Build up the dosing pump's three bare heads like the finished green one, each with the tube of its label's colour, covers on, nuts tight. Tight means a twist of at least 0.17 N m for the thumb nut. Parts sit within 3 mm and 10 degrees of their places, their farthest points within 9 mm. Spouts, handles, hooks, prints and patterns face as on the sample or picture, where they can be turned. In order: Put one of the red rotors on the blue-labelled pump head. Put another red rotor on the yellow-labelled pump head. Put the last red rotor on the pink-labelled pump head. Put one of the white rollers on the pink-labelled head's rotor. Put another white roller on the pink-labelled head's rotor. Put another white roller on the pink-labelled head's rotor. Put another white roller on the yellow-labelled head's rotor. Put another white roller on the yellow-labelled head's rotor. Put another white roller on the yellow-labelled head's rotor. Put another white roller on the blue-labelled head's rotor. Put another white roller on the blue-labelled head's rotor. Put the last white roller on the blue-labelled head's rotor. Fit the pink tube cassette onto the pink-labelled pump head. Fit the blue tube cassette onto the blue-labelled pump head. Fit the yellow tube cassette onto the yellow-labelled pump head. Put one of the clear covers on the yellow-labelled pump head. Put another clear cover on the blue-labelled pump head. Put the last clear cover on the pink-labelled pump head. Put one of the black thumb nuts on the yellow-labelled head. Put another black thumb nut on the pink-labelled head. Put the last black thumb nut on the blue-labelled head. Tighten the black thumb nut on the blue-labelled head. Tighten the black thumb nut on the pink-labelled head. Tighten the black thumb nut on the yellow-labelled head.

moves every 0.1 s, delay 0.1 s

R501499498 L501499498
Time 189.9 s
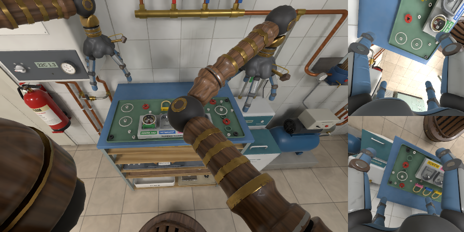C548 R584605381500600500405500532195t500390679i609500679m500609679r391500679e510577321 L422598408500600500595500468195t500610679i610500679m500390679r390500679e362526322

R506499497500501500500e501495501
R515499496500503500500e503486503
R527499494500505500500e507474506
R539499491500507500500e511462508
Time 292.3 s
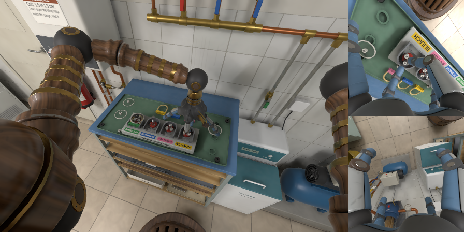C548 R706610289500600500475500597195t500390679i609500679m500609679r391500679e609551323 L521645364499600501467500406021t500520679i641500661m500480679r358500661e421548369

L501482517500470502500r498500498
L501488520500470502500i502500498
L501494522500471502500r498500498
L501501523500471502500
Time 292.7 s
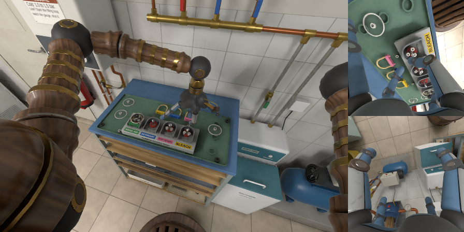C548 R706610289500600500475500597195t500390679i609500679m500609679r391500679e609551323 L522639372497600499511500401021t500520679i645500658m500480679r357500660e423543368

L501508522500470502500
L500514519500470501500
L500518514499471501500
L499522510499471501500
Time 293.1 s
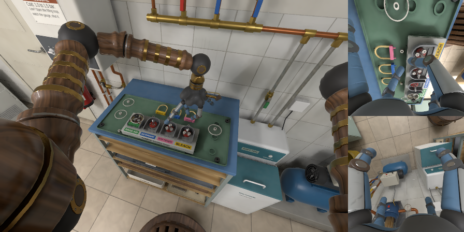C548 R706610288500600500475500597195t500390679i609500679m500609679r391500679e609551323 L523643381495600496554500416021t500520679i646500657m500480679r356500660e426545369

L499524506499471501500
L499524504499471501500r497500497
L499524502499471501500
L499521501500478501500
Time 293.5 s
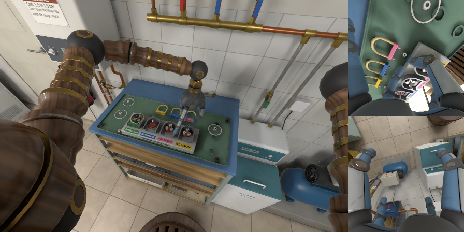C548 R706610288500600500475500597195t500390679i609500679m500609679r391500679e609551323 L523654384495599491585500448021t500520679i646500657m500480679r356500660e428551370

L499515500500490500500
L499509498r496500496
L499503499501500499500
L499499499
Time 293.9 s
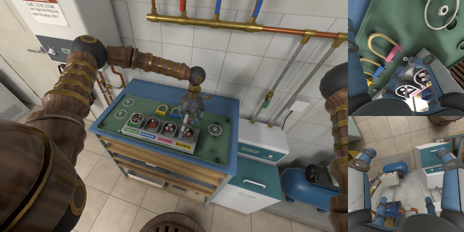C548 R706610288500600500475500597195t500390679i609500679m500609679r391500679e609551323 L523660384496599490592500461021t500520679i646500657m500480679r357500660e429555371

hold
hold
hold
L499505499t500502500m500498499
L498512499
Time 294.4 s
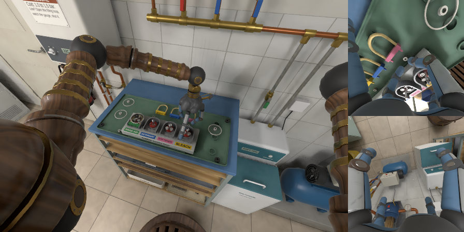C548 R706610288500600500475500597195t500390679i609500679m500609679r391500679e609551323 L523660384496600491592500461021t500520679i646500657m500480679r357500660e429555371

L498516499m500498500
L499516499499500500500
L499513499
L499509499
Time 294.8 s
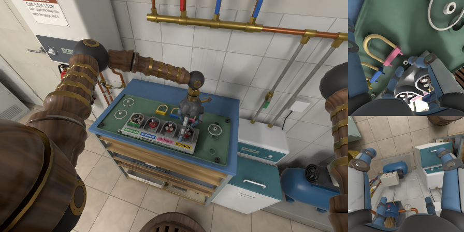C548 R706610288500600500475500597195t500390679i609500679m500609679r391500679e609551323 L523666384496599490592500461025t500522679i646500657m500478679r357500660e430558371

L499504499
Li500500501
hold
hold
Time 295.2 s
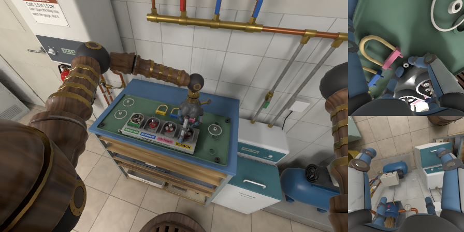C548 R706610288500600500475500597195t500390679i609500679m500609679r391500679e609551323 L523669384496599490592500461025t500522679i647500657m500478679r357500660e430560372

Lt500495500m500505500r497500498
hold
Lt500495500m500506500
Lt500495500m500506499
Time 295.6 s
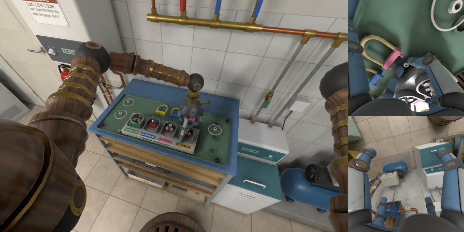C548 R706610288500600500475500597195t500390679i609500679m500609679r391500679e609551323 L523668384496599490592500461019t500519679i646500658m500480679r355500659e430560372

Lt500498499i499500500m500505498r501500501
Lt500496498i496500503m500507497r507500506
Li494500505
Li495500505r508500506
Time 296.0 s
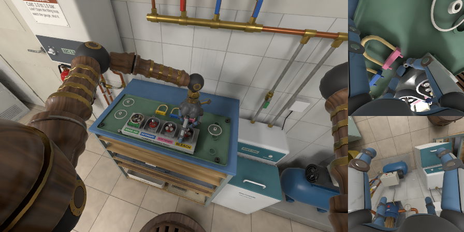C548 R706610288500600500475500597195t500390679i609500679m500609679r391500679e609551323 L523668384496599491592500461012t500516678i644500659m500484679r356500659e430560372

Li495500504r508500506
L498501499499500501500i495500504
L498496500r508500506
L498487500i493500506
